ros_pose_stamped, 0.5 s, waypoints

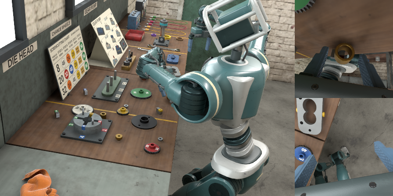R 430 -417 180, 0 0 -100, -36 -93 0, 110. L 368 -92 34, -65 14 -75, -21 -98 -1, 58. Base. Camera -447 1123 760, 54 -70 -47, -75 -65 9
right_pose: {position: {x: 0.4305, y: -0.4167, z: 0.1799}, orientation: {x: -0.983, y: 0.186, z: 0.001, w: 0.002}}
right_gripper: {position: 0.1100}
left_pose: {position: {x: 0.3679, y: -0.0925, z: 0.0343}, orientation: {x: -0.930, y: 0.095, z: 0.353, w: 0.041}}
left_gripper: {position: 0.0575}
base: {forward: 0.0000, left: 0.0000, turn_left: 0.000}

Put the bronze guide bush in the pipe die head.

left_pose: {position: {x: 0.3520, y: -0.0889, z: 0.0165}, orientation: {x: -0.930, y: 0.091, z: 0.353, w: 0.040}}
base: {forward: -0.0001, left: -0.0001, turn_left: 0.000}
